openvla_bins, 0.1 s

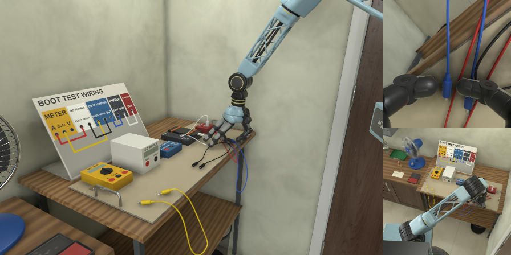R 192 64 1193, -4 92 38, -95 8 -31, 22, tips 0 -24 158, 30 125 156, 0 22 160, -30 125 157. Base. Camera 452, 0 -95 -32

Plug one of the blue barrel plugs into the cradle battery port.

128 128 128 128 128 128 37 128 128 128 128 128 128 128 128 128 128 128 128 128 128 128
